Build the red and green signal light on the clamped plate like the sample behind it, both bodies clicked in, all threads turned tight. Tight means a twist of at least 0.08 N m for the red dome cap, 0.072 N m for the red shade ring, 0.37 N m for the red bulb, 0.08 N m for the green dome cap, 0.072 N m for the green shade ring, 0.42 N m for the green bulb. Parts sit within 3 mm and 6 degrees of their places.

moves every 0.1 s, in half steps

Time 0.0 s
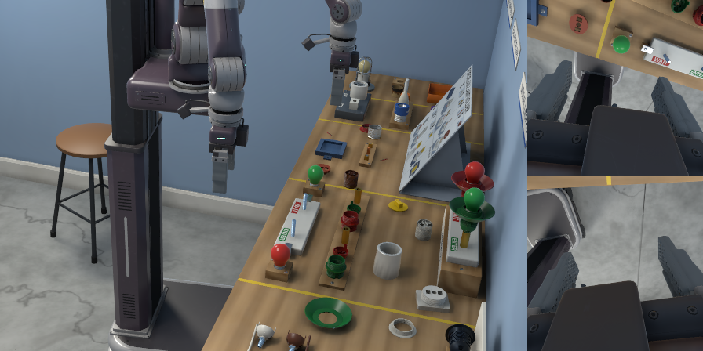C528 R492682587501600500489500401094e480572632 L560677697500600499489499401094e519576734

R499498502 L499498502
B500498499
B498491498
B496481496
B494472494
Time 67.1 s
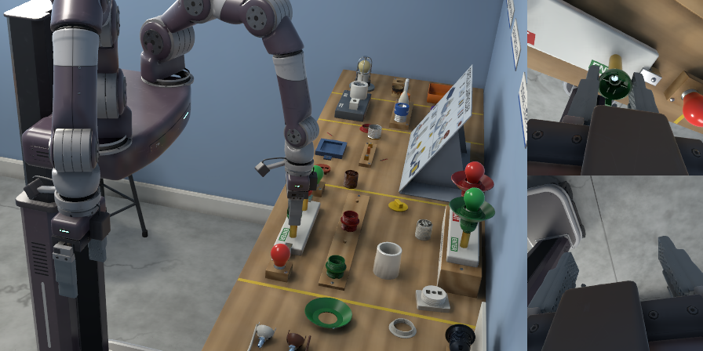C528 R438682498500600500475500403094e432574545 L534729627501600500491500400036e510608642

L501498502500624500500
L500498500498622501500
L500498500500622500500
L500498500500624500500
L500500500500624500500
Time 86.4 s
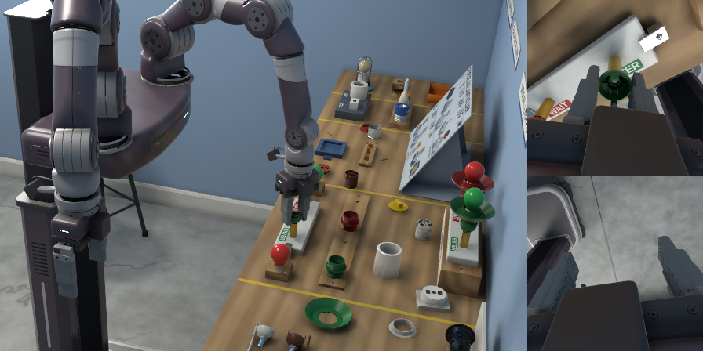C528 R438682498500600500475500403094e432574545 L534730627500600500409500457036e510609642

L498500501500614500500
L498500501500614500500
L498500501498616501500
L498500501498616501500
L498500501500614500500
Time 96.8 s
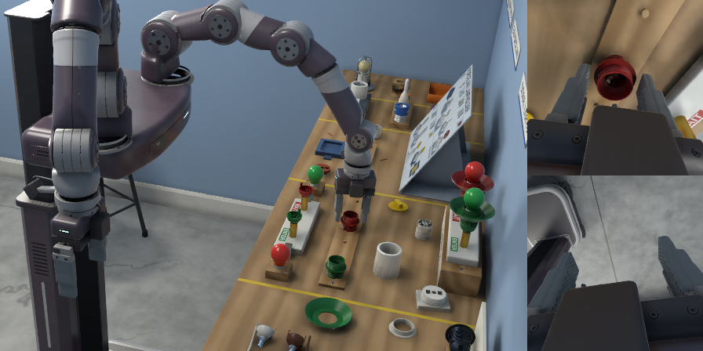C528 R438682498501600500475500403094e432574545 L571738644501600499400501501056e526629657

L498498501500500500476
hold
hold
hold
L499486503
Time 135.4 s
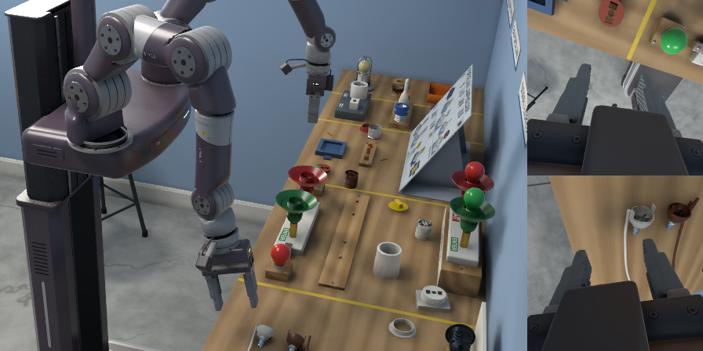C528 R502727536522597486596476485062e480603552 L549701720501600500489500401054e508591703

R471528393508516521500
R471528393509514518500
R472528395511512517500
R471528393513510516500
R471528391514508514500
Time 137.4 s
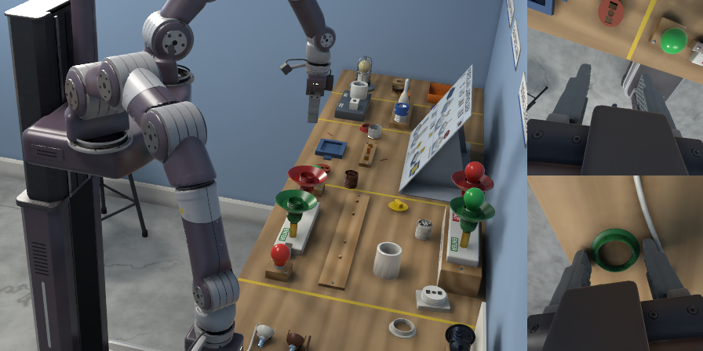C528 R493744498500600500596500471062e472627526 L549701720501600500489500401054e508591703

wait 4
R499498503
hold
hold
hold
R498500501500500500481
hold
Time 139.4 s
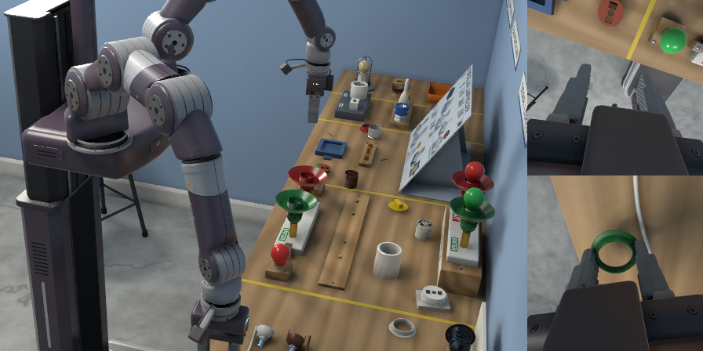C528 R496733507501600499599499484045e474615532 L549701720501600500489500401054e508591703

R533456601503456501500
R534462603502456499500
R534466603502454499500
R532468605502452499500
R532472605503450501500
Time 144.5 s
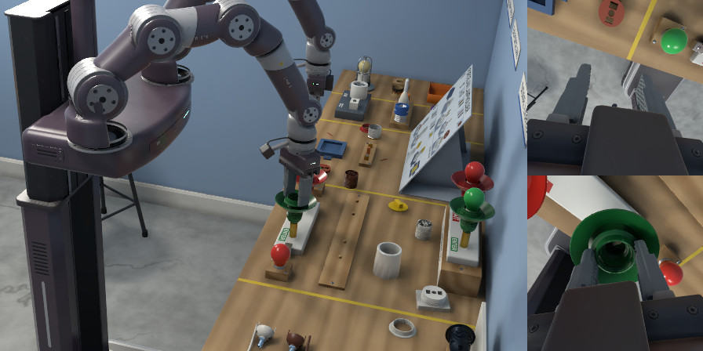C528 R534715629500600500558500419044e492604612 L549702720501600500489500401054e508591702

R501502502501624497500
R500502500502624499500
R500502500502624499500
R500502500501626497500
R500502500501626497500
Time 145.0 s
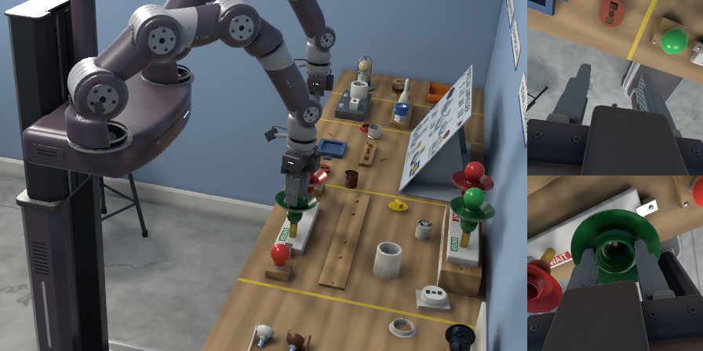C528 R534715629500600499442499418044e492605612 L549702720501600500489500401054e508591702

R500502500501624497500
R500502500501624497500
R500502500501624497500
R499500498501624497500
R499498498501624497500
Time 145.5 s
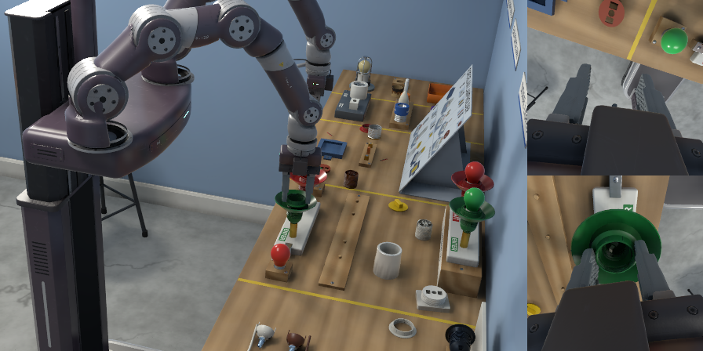C528 R534715629500600500400500505045e493605612 L549702720501600500489500401054e508591702

R499498498499624498500
R499498498499616498500
R497498499499574498500
hold
R497498499500504500500
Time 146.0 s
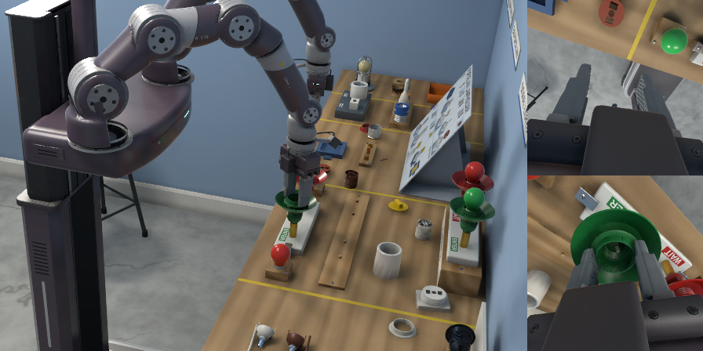C528 R534715629500600500441500581044e492605612 L549702720501600500489500401054e508590702

hold
R497498499500500500512
hold
hold
hold
R497498499500492500500
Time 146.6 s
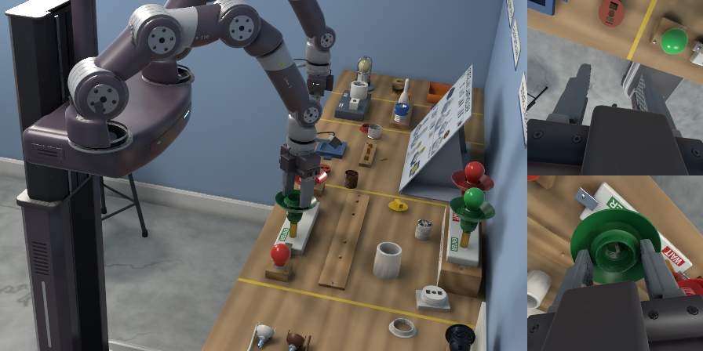C528 R534715629500600500442500581056e492605612 L549702720501600500489500401054e507590702

R497498499500450500500
R497498499500404500500
R497498499500382500500
R497498499501378502500
R497498499501378502500
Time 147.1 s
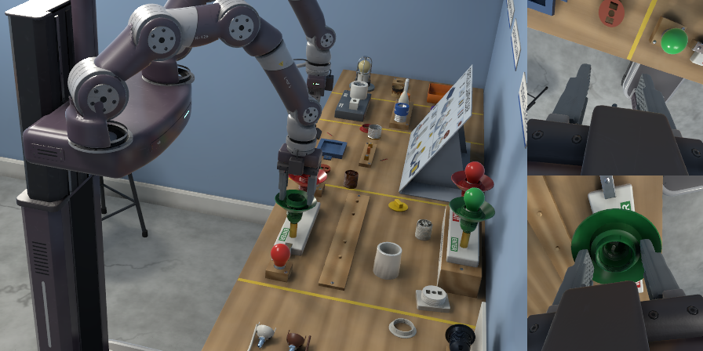C528 R534715629500600500401500515056e492605612 L549702720501600500489500401054e507590702

R499498498500376500500
R499498498500376500500
R497498499501378502500
R497498499501378502500
R497498499500376500500
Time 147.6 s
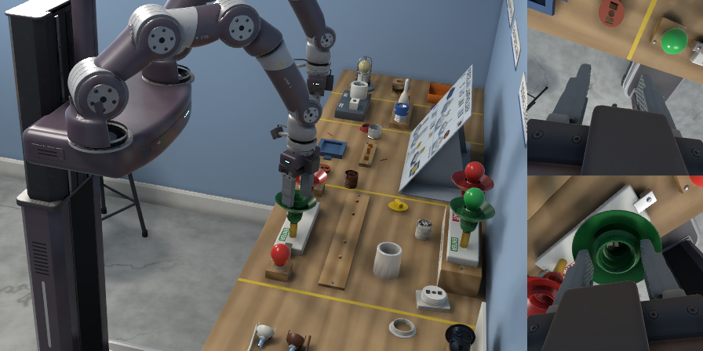C528 R534715629500600500434500425056e492605612 L549702720501600500489500401054e507590702

R497498499500376500500
R497498499501378502500
R497498499501378502500
R497498499500378500500
R497498499500376500500
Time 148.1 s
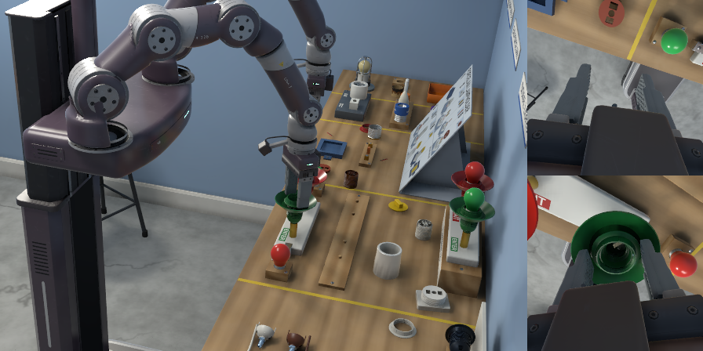C528 R534715629500600500549500413056e492605612 L549702720501600500489500401054e507590702

R497498499500376500500
R497498499500378500500
R497498499500378500500
R497498499500376500500
R497498499500376500500
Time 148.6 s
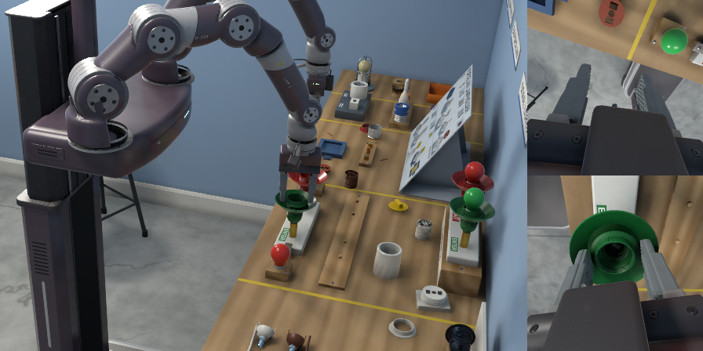C528 R534715629500600500600500507056e492605612 L549702720501600500489500401054e508590702

R497498499500378500500
R497496499500386500487
R497498499500426500500
R500498500
R500498500500496500497
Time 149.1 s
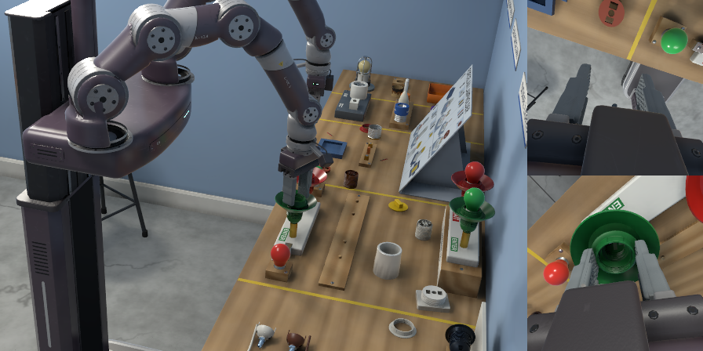C528 R534715629500600500566500575045e492605612 L549701720501600500489500401054e508590702

hold
hold
R500498500502510499500
R500498500501550497500
R500498500499596498500
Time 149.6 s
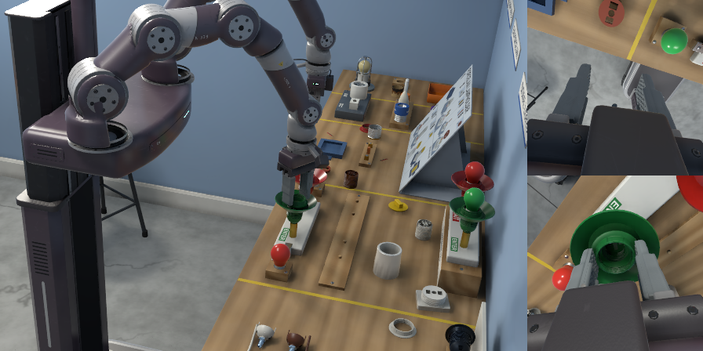C528 R534715629500600500582500558045e492605612 L549702720501600500489500401054e508590702

R500498500499620498500
R500498500501624497500
R500498500501624497500
R500498500502626499500
R500498500500624500500
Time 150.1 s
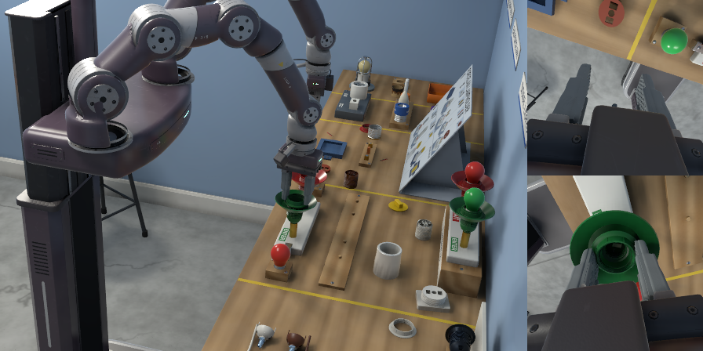C528 R534715629500600500587500451045e492605612 L549702720501600500489500401054e508590702

R498498501500624500500
R498498501501624497500
R498498501501622497500
R498498501502622499500
R496498501502624499500
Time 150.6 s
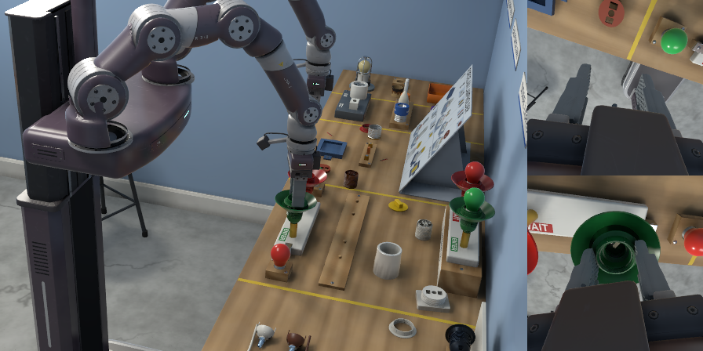C528 R534715629501600499494500400045e492605612 L549702720501600500489500401054e508590702

R496498501502624499500
R498498501502622499500
R498498501502622499500
R499498503501624497500
R499498503501624497500
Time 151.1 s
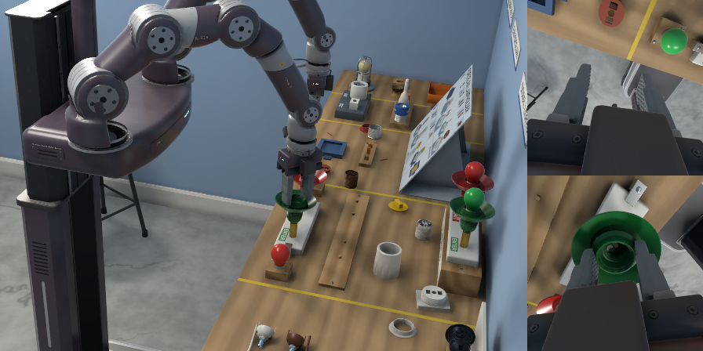C528 R534715629500600499412500452045e492605612 L549702720501600500489500401054e508590702

R499498503501624497500
R499498503501622497500
R499498503501622497500
R499498503501624497500
R501498502504616499500
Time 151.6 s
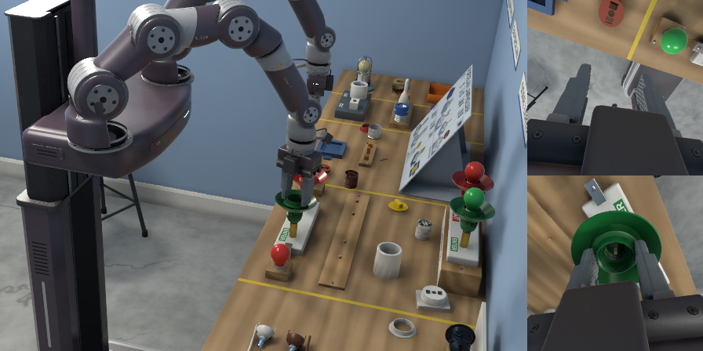C528 R534716629500600499425501566045e492605613 L549702720501600500489500401054e508591702

R501498502504574499500
R501498502502528499500
hold
hold
R501498502502498499511
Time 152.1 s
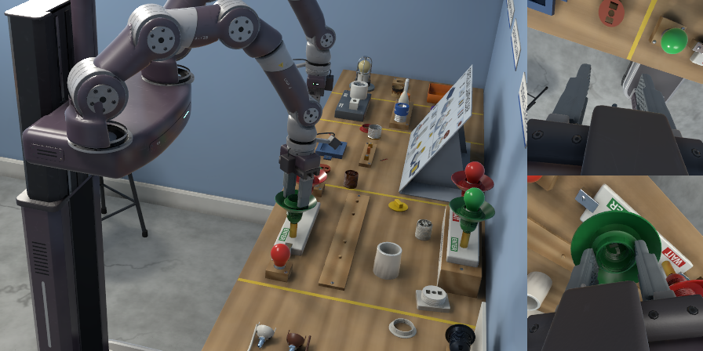C528 R534716629500600500442500582050e492605612 L549702720501600500489500401054e508591702

hold
R498498501500490500500
R497498499500450500500
R497498497502406499500
R497498497502382499500
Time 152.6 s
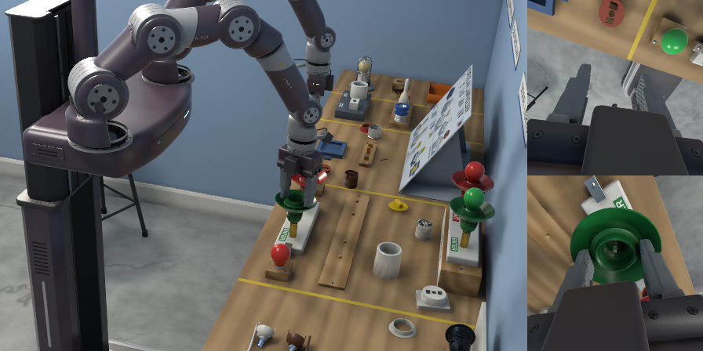C528 R534716629500600500412500547056e492605612 L549702720501600500489500401054e508590702

R497498499500376500500
R497498499500376500500
R497498499500378500500
R497498499500378500500
R497500499501376502500
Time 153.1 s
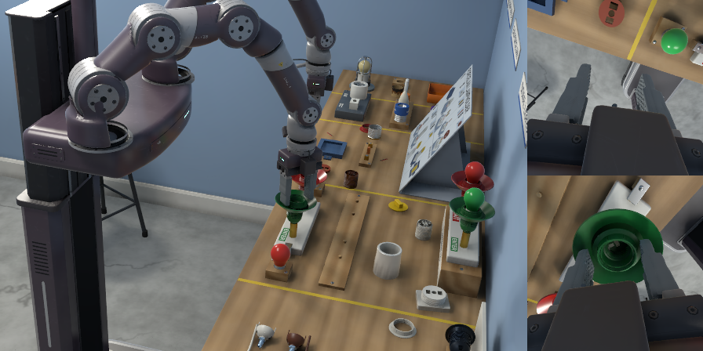C528 R534715629501600500419501441056e492605612 L549702720501600500489500401054e508590702

R497500499501376502500
R497498499500378500500
R497498499500378500500
R497498499500376500500
R497498499500376500500
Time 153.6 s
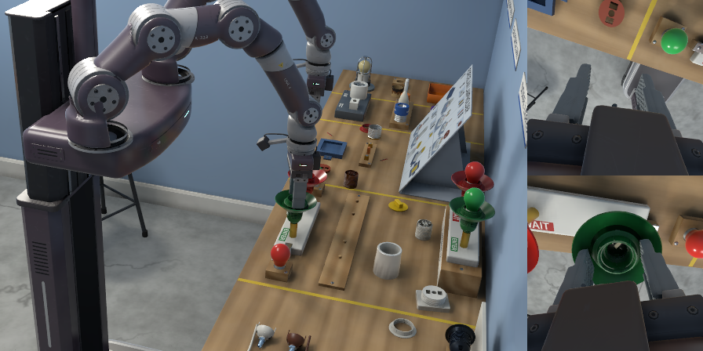C528 R534716629501600501518501402056e492605612 L549702720501600500489500401054e508590702

R497498499500378500500
R497498499500378500500
R497498499500376500500
R497498499500376500500
R497498499500378500500
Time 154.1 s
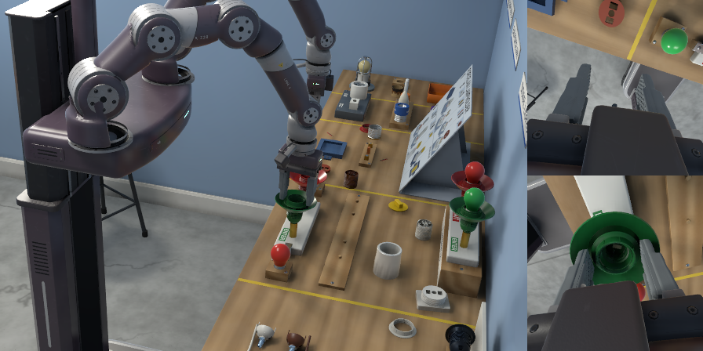C528 R534716629500600501597500474056e492605612 L549702720501600500489500401054e508590702

R497498499500378500500
R497498499500376500500
R497498499500376500500
R497498499500386500487
R497498499500428500500
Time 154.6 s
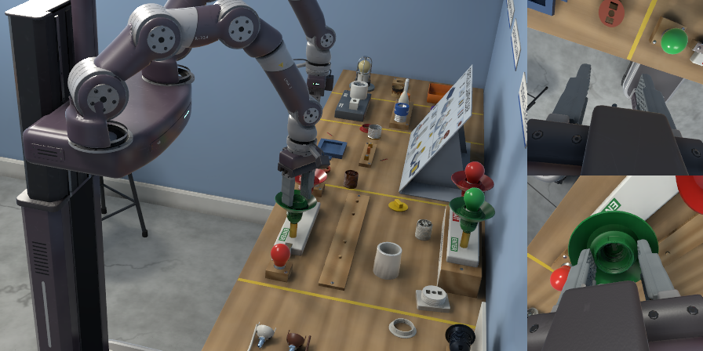C528 R534716629500600500570500571045e492605612 L549702720501600500489500401054e507590702

R497498499500472500500
R502498499
R502498499501510497500
R502498499501552497497
R500498500499596498500
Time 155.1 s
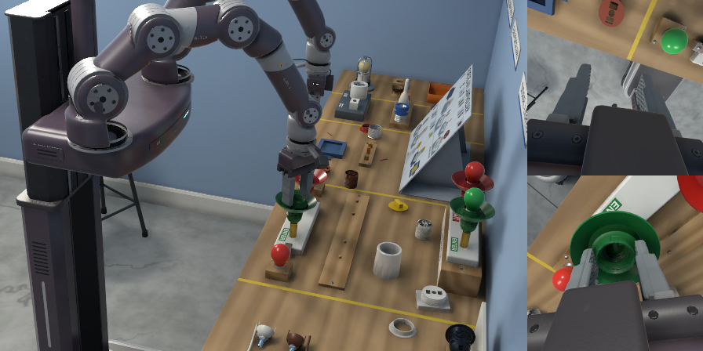C528 R534716629500600500582500558045e492605612 L549702720501600500489500401054e508591702

R500498500499620498500
R500498500501624497500
R500498500501624497500
R500498500501624497500
R499498498499624498500
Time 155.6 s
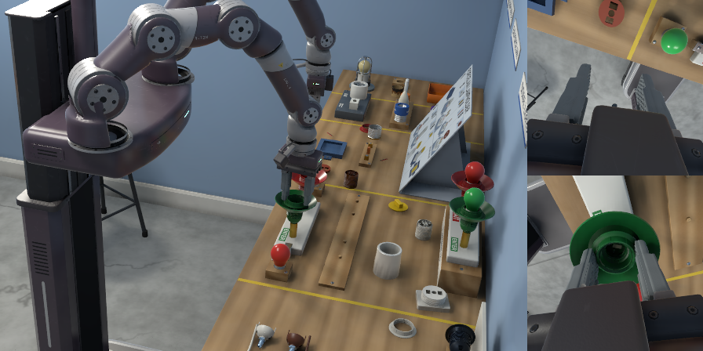C528 R534716629500600500592500462045e492605612 L549702720501600500489500401054e508590702

R497498499500624500500
R497498499502622499500
R497498499502622499500
R496498501502624499500
R496498501500624500500
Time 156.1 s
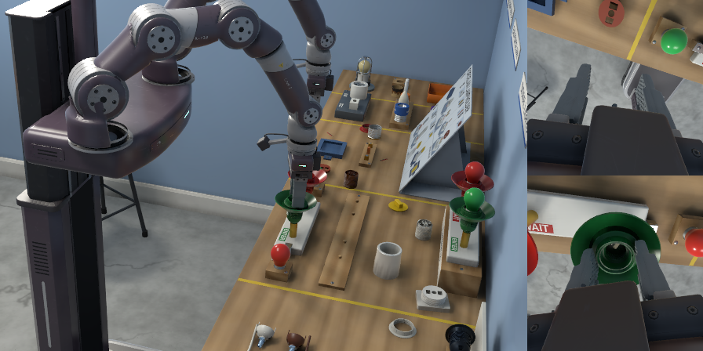C528 R534716629501600500494500400045e492605612 L549702720501600500489500401054e508590702

R496500501500622500500
R496500501502622499500
R496500501501624497500
R497500503502624499500
R497500503502622499500
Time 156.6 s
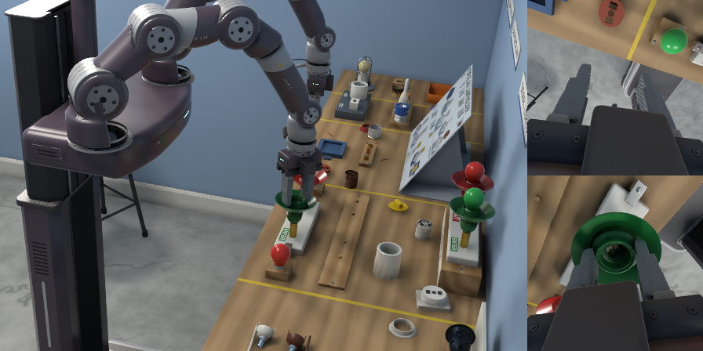C528 R534716629500600499407500462045e492606612 L549702720501600500489500401054e508590702

R499500503501622497500
R499500503501624497500
R499500503502624499500
R501500502502624499500
R501500502501614497500
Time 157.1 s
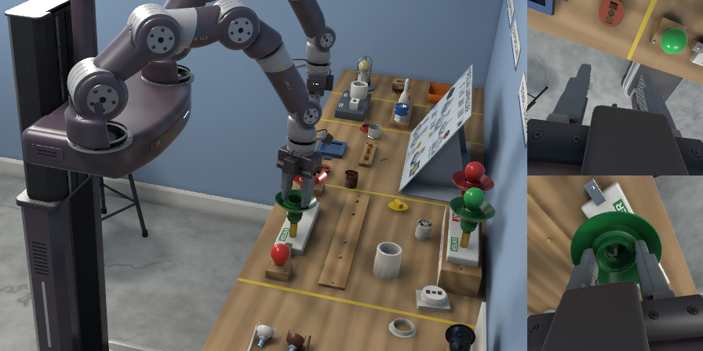C528 R534716629500600499425500567045e492606612 L549702720501600500489500401054e508591702

R501498502501572497500
R501498502502528499500
hold
hold
R501498502501498497505
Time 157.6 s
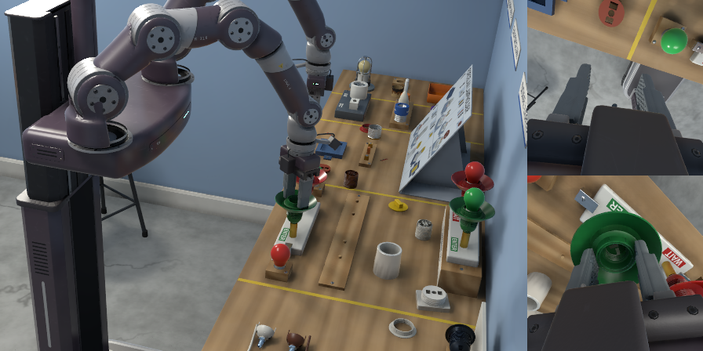C528 R534716629500600500442500582045e492606612 L549702720501600500489500401054e508591702

hold
R498500501500490500500
R497498499501450502500
R497498499500406500500
R497498497502382499500
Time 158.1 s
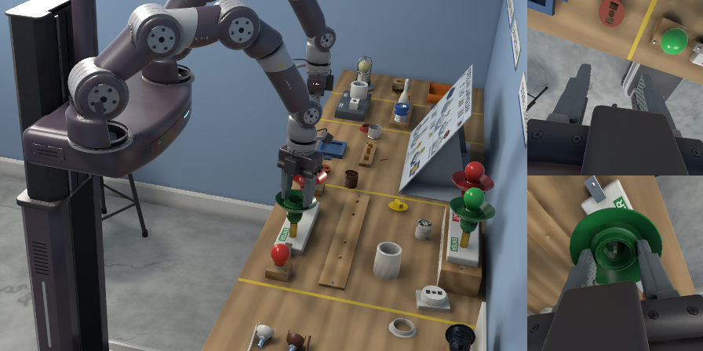C528 R534716629501600500412501547050e492606612 L549702720501600500489500401054e508590702

R497498499500376500500
R497498499500376500500
R497498499501378502500
R497498499501378502500
R497498499500376500500
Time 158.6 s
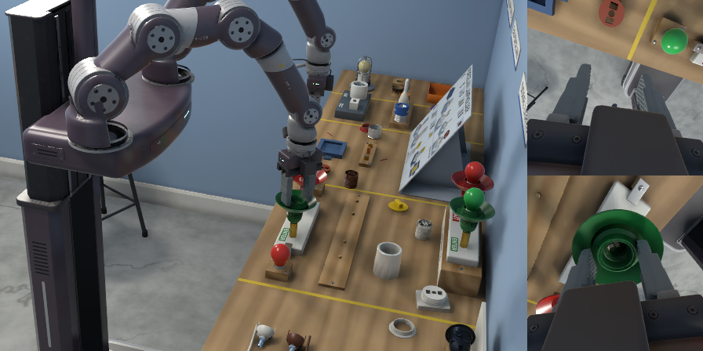C528 R534716629500600500419500441050e492606612 L549702720501600500489500401054e508590702

R497500499500376500500
R497498499500378500500
R497498499500378500500
R497498499500376500500
R497498499501376502500
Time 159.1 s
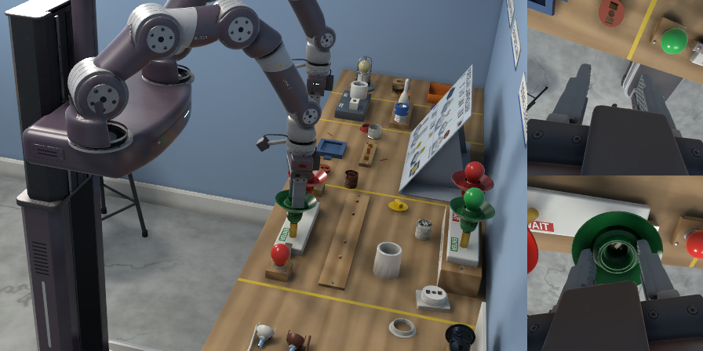C528 R534716629501600501519500402050e492605612 L549702720501600500489500401054e508590702

R497498499501378502500
R499498498500378500500
R497498499500376500500
R497498499500378500500
R497498499500378500500
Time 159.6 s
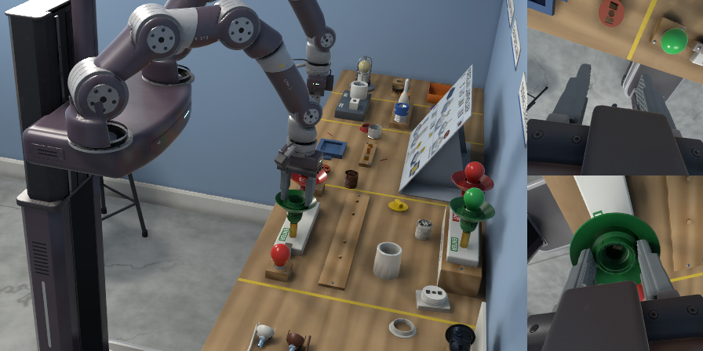C528 R534716629500600501596500473050e492606612 L549702720501600500489500401054e507590702

R497498499500376500500
R497498499500376500500
R497498499500378500500
R497498497500386500493
R497498497500426500500
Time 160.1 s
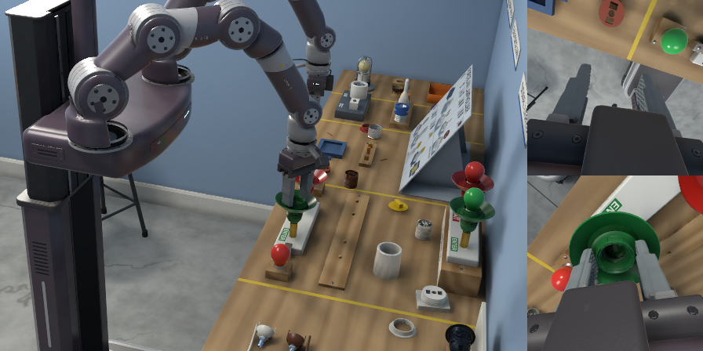C528 R534716629500600500570500571045e492606612 L549702720501600500489500401054e508590702

hold
R502498499502496499500
R502498499501508497500
R502498499501550497500
R502500499499596498500
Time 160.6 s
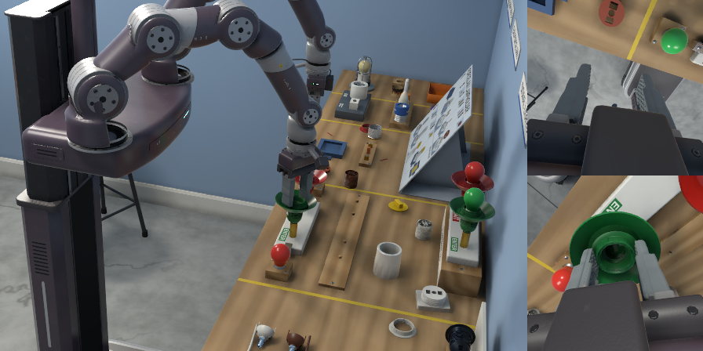C528 R534716629500600500582500558045e492606612 L549702720501600500489500401054e508590702

R500500500499620498500
R500500500501626497500
R500500500501626497500
R499500498499624498500
R499500498499622498500
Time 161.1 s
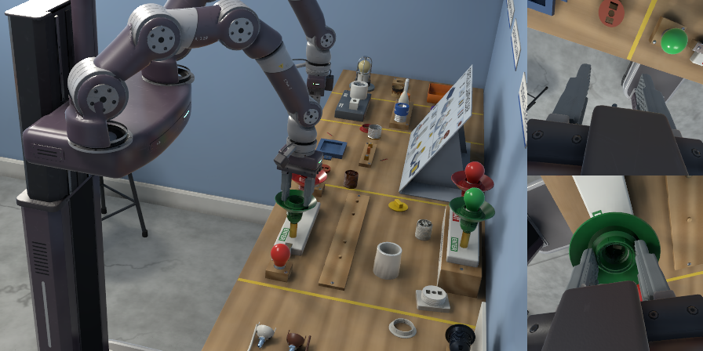C528 R534716629500600500587500451045e492606612 L549702720501600500489500401054e508590702

R497500499501624497500
R497500499502624499500
R498500501502624499500
R496498501500622500500
R496498501500622500500
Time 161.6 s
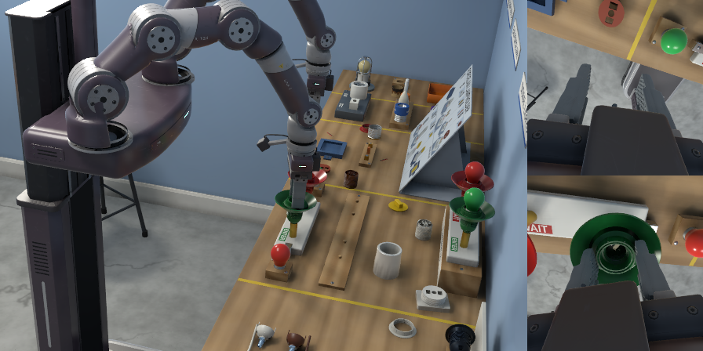C528 R534716629500600499494499400045e492606612 L549702720501600500489500401054e508590702

R496498501502622499500
R498500501502624499500
R498500501501624497500
R499500503501624497500
R499500503503622497500
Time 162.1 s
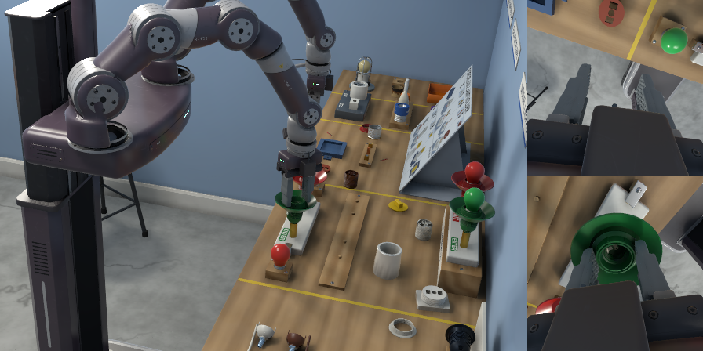C528 R534716629500600499412500452045e492606612 L549701720501600500489500401054e508590702

R499500503503622497500
R499500503502624499500
R500498504502624499500
R500498504501624497500
R501498502501614497500
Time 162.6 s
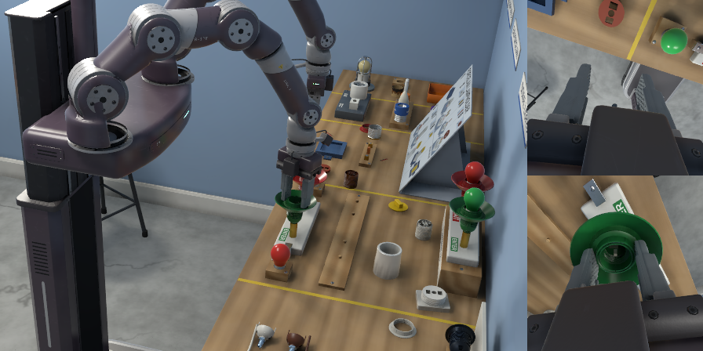C528 R534717629500600499425500567045e492606612 L549702720501600500489500401054e508591702

R501498502501572497500
R501498502502528499500
hold
hold
R501498502501498497505
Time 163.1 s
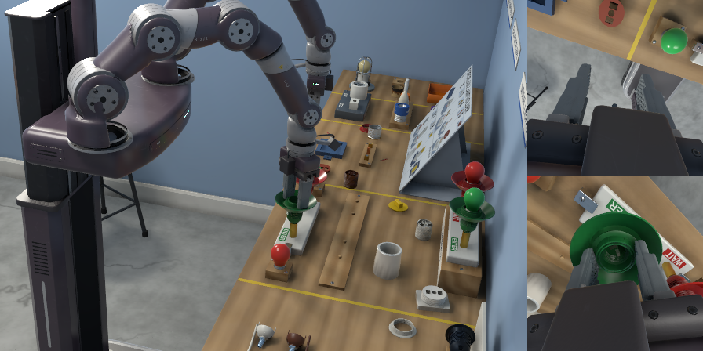C528 R534717629500600500442500582045e492606612 L549702720501600500489500401054e508591702

hold
hold
hold
R497498499500492500500
R497498499500450500500
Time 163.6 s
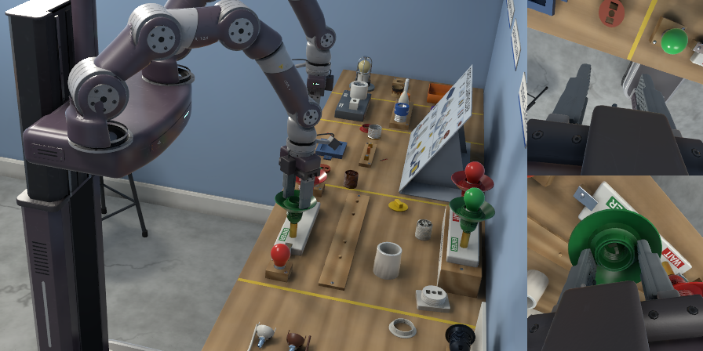C528 R534717629500600500437500578050e492606612 L549702720501600500489500401054e508590702

R497498499500404500500
R497498499501382502500
R497498499501378502500
R499498498500378500500
R499498498500378500500
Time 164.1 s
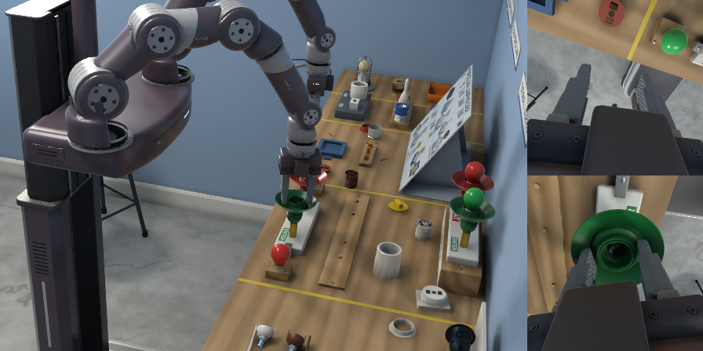C528 R534717629501600500402501482050e492606612 L549702720501600500489500401054e508590702

R497498499500376500500
R497498499501376502500
R497498499501378502500
R497498499500378500500
R497498499500376500500
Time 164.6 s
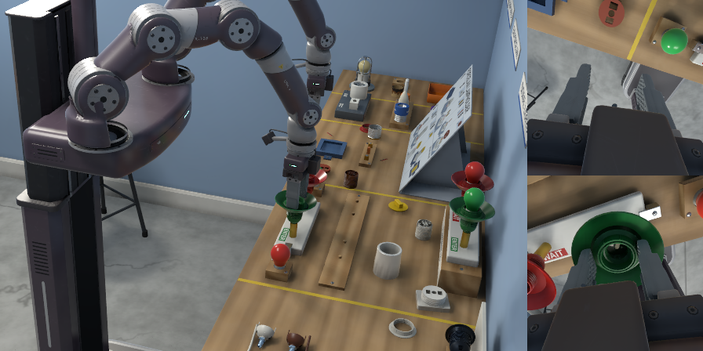C528 R534717629501600500473500404050e492606612 L549702720501600500489500401054e508590702

R497498499500378500500
R497498499501378502500
R497498499501378502500
R497498499500378500500
R497498499500376500500
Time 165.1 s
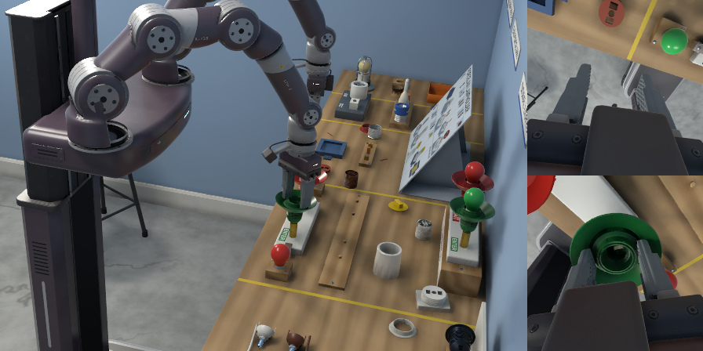C528 R534717629500600500567500426050e492606612 L549702720501600500489500401054e508590702

R497498499500376500500
R497498499500378500500
R497498499500378500500
R497498499500378500500
R499498498500378500500
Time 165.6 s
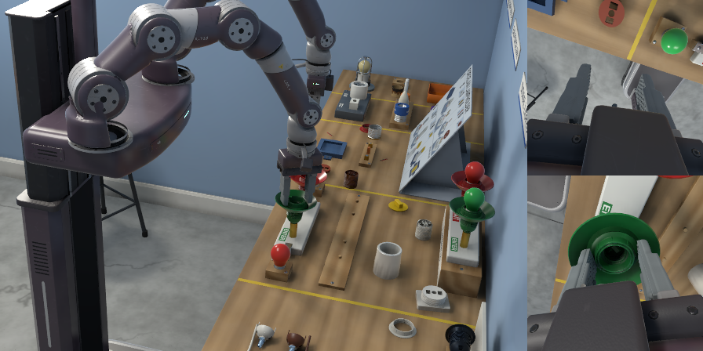C528 R534717629500600500596500528050e492606612 L549702720501600500489500401054e508590702

R499498496500376500500
R497500497500376500500
R497498499500378500500
R497498499501378502500
R497498499501384502500
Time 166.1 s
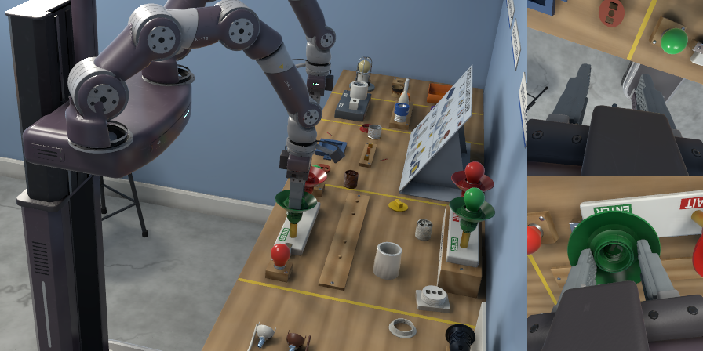C528 R534717629500600500506500600050e492606612 L549702720501600500489500401054e508590702

R497498499500426500500
hold
hold
hold
R497498499502500499500
R497498499502500499493
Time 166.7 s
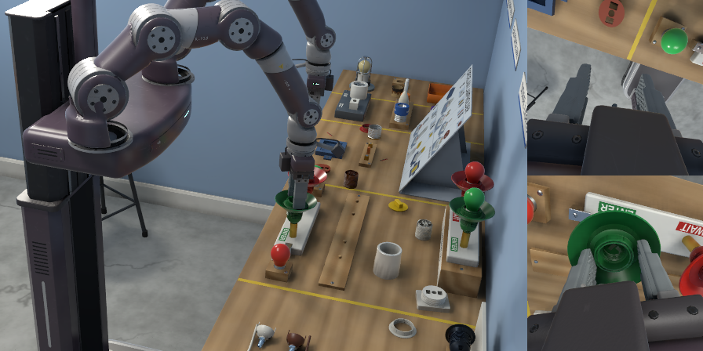C528 R534717629500600500484500599050e492606612 L549702720501600500489500401054e507590702

R497498499500500500500
R498500501
hold
R498500501500508500497
R497500499500546500500
